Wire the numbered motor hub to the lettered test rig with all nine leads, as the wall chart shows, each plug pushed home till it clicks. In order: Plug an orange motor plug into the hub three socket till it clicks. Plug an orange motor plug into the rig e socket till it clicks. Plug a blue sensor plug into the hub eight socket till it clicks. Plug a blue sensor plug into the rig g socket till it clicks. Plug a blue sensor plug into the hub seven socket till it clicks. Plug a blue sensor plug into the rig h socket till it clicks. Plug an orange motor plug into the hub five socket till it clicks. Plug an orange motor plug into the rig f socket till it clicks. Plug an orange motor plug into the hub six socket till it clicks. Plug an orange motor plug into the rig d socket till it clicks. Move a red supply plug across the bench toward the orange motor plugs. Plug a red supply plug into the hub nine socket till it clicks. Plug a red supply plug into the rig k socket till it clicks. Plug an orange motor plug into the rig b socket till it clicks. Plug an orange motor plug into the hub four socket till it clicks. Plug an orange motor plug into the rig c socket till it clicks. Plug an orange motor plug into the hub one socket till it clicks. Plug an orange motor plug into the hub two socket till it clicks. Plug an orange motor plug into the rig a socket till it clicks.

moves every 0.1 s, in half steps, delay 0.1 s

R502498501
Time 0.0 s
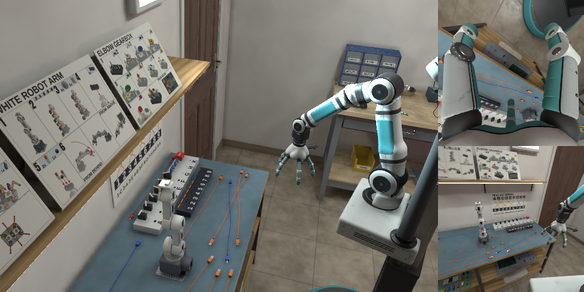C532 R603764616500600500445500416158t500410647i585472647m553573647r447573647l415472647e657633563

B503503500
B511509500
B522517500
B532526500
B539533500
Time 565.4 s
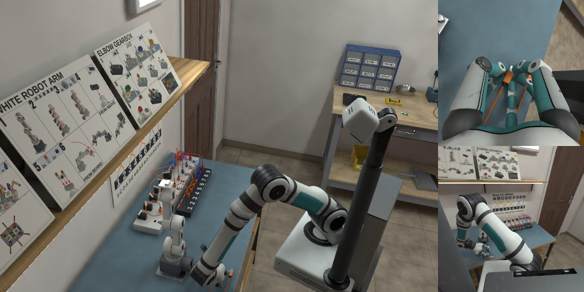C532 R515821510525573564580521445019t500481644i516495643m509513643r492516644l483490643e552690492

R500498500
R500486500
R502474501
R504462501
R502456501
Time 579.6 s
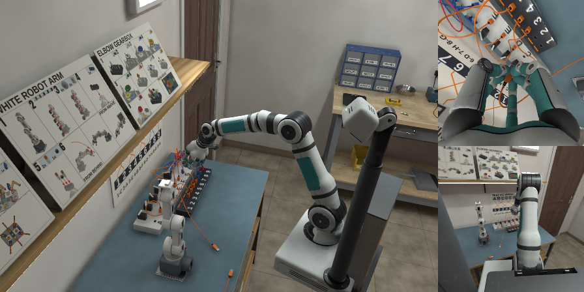C532 R471766615456588518455496411013t500485643i512496642m507510642r494515644l484490644e576670549

R421560465488516519500
R431574469491514518500
R446586473492512514500
R464596477494508510500
R479596483497506507500
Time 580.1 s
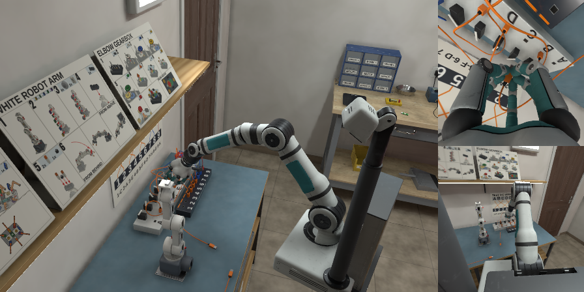C532 R455786608448584517446483417013t500485643i512496642m507510642r494515644l484490644e563681552

R493588491
R501574496
R504554500
R504534500
R504516500i499501500m499499500r500493498l505506498
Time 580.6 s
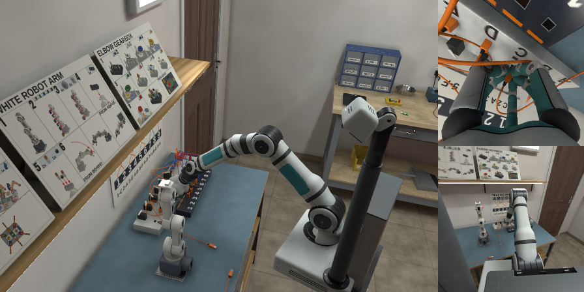C532 R454805607447583518445483418013t500485643i512496642m507510642r494515644l484490644e556689555

hold
Rt500501500
R502498501i499501499m499498499r501492497l505506497
R502500501
R505506504t500501500i498501499
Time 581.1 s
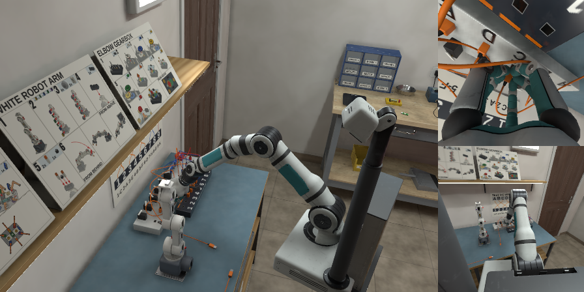C532 R454806607447583518446483418012t500485643i511496642m507509642r495515644l485490644e556690555

R506512507500498500500
R500512504
R496506500500498500500t500501500m498498499
R494502498
R494502500l505507497
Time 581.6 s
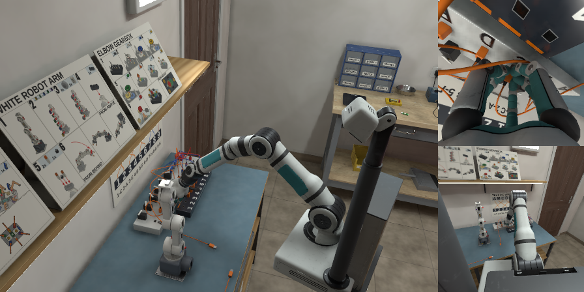C532 R453809607447583517447483417011t500486643i511496642m507509642r495515644l485490644e555692556

R496502500t500501500r501492497
R496502500
R496500499i498501499r501491497l505507497
R496500499t500501500m498498499l506507497
hold
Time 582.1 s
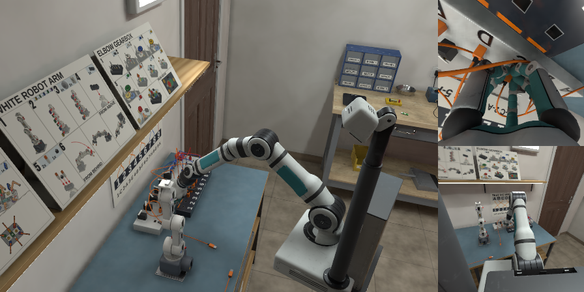C532 R451809607447583517447483417011t500486643i511496642m507509642r495515645l485490644e553693557

Rt500502500r501491496
Rt500502499i497502499m498497498
Rr501490496
Rt500502499m498497499l506507496
hold
R504500501
R503502503l507507496
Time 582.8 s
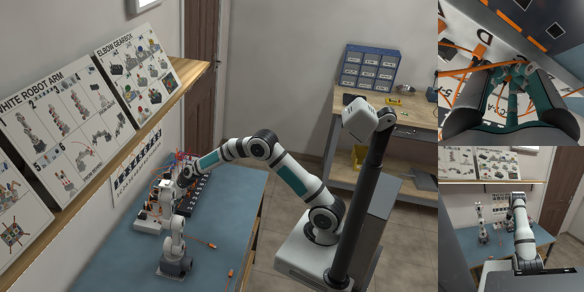C532 R451809607447583517447483417010t500487644i510496643m506508643r495515645l485490645e553693557

R503504503i497502498
R506504502m498497498
R506506500
hold
R505504498498498495500
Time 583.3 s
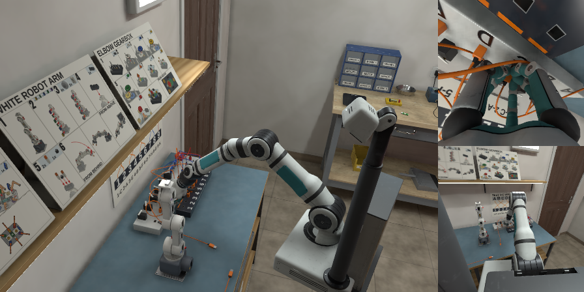C532 R451810607447583517447483417010t500487644i510496643m506508643r495515645l485491645e553694557

R507500498494498487500
R507498498492500477500m498497498
R504498500490500470500
R504498501491500469500
R506498502493500469500
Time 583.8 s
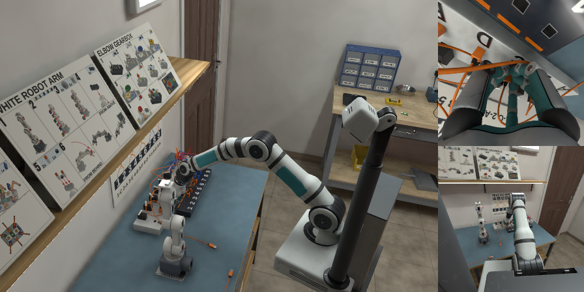C532 R452809607464593510445488418009t500487644i510496643m506508643r495515645l486490645e551698557

R506498502493498469500
R504500501491492469500
R504502501491490473500
R504502501493492478500
R504500501497502486500
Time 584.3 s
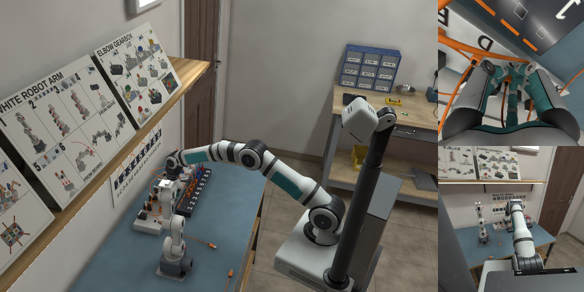C532 R453810607487599503447495415010t500487644i510496643m506508643r495515645l486490645e544711560

R504502500498516493500
R505502498499520497500
R505502498500518500500
R504500500500506500500
R504500501500490500500
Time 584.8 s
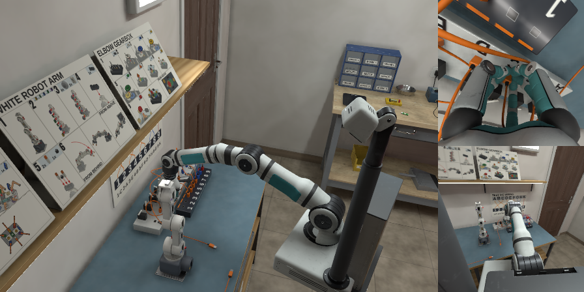C532 R454810607492600503437497422010t500487644i510496643m506508643r495515645l486491645e543712559

R502500501500488500500
R502500501
hold
hold
hold
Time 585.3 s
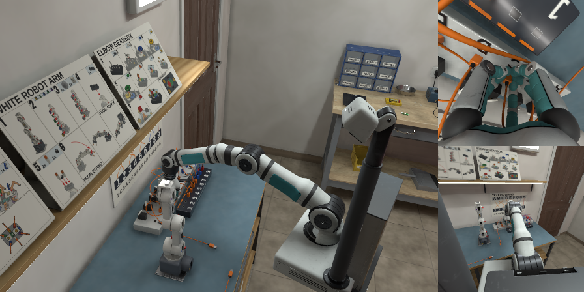C532 R454810607492600503442497419010t500487644i510496643m506508643r495515645l486490645e543713559

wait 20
Rt500501500i498501499m498498499r502492496l506505497
Rt500498501i502500501m501502501r499496498l502504499
Rt500494502i507498503m505507503r495501501l497502501
R504498500t500493503i509498504m506508504r494502502l495502502
Rt500494502m505507503r494502502l495502502
Rr494500501l495503501
R504498501t500496500i504499500m502503500r493501500l494503501
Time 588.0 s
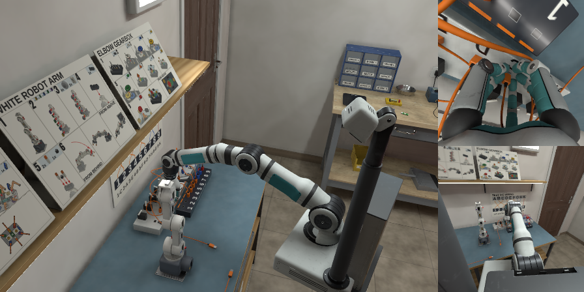C532 R454810607492600503442497419024t500480647i518494647m512516647r491518647l482491647e544712559

R506498500i503499500r493501500l494504500
R507498498i503499500m502502500r493501500l495504500
R507498498t500496500i504498500m503504500r493502500l494502500
R507498498t500497500m502503500r495502500
R507498498t500495500i505498500m503504500r495504500l493500500
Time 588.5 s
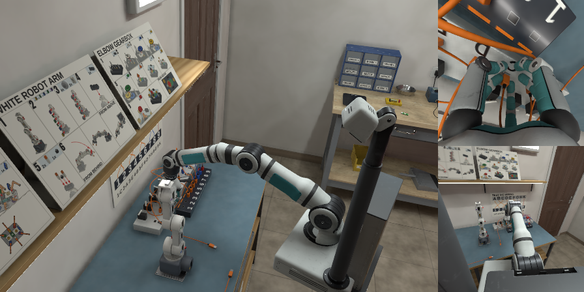C532 R455810606492600503442497419034t500475646i523493646m514519647r483521647l474493647e544711559

R499496502500498500500m502503500
R485492505500496500500r499502500l496499499
R477492508500496500500r503500500l502498500
R476492508500496500500
R483492506r503499500l504499500
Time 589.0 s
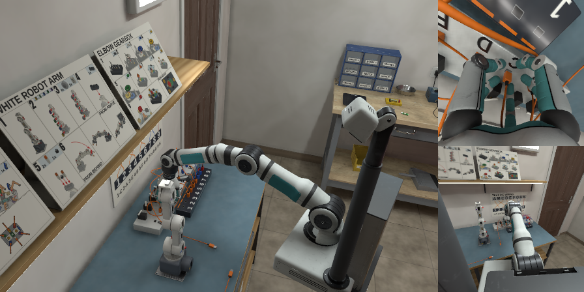C532 R451809608492600502444497417042t500471646i527491647m517523646r481524647l470492647e542717560

Rr502499500
hold
hold
Rt500503500i497501500m498497500r502497500l503501500
Rt500505500i495502500m497496500r503496500l505501500
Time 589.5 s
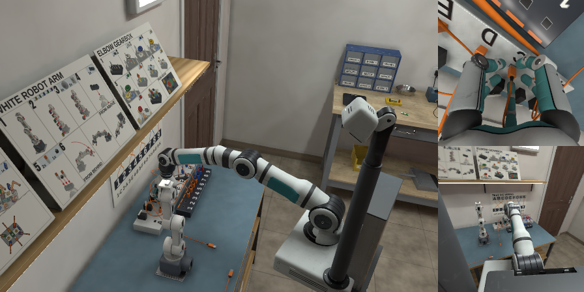C532 R450809608492600502445498417040t500472646i527491647m517523647r484523647l473491647e542718560

Rr503495500l505501500
Rt500505500i495502500m497496500r503495500l505502500
Rt500505500i495502500m497496500r503495500l505502500
Rt500505500i495502500m497496500r503495500l505502500
Rt500505500i495502500m497496500r503495500l505502500
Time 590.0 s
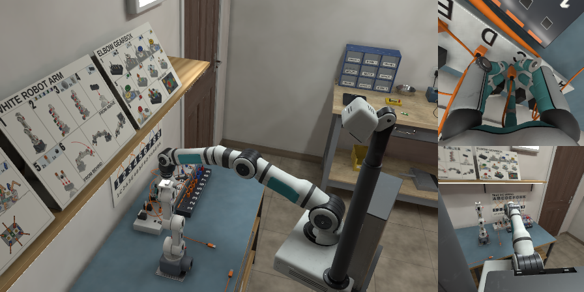C532 R450809608492600502445497417025t500479647i520494647m513517647r488516647l480493647e542718560

Rt500505500i495502500m497496500r503495500l505502500
Rt500505500i495501500m497496500r504495500l505502500
Rt500505500i494501500m497496500r504495500l506502500
Rt500505500i494502499m496495499r504495499l506502499
Rt500500499i499500500m499499500r501499499l506502500
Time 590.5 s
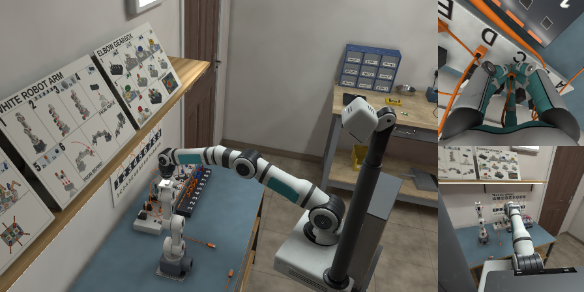C532 R450808608492600502445497417012t500486647i514495648m509512648r492510648l487496648e542718560

Rt500506497i490503495m494492495r507491494l509503495
Rt500517490i476508484m485480484r516479483l524507484
Rt500527482i464512470m478470471r523469470l534511470
Rt500528479i462513466m477468467r524468465l536511466
Ri462512466r523469466l535511467
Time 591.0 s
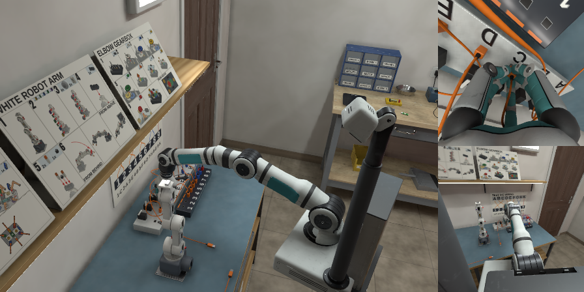C532 R450809608492600502445498417008t500488646i513496647m508511647r494508647l490497646e542718560

Rt500527480l535511468
R504496500
hold
hold
hold
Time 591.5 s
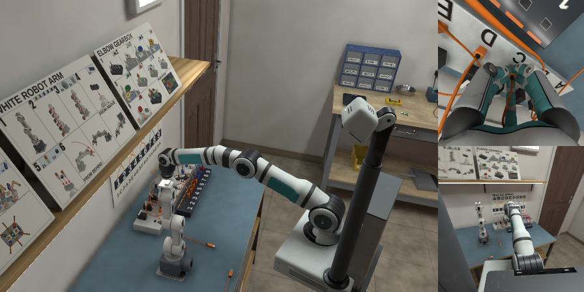C532 R450809608492600502445498417007t500488646i512496647m507511647r494508647l490497646e542718560

R502498501
hold
hold
hold
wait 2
R504500500
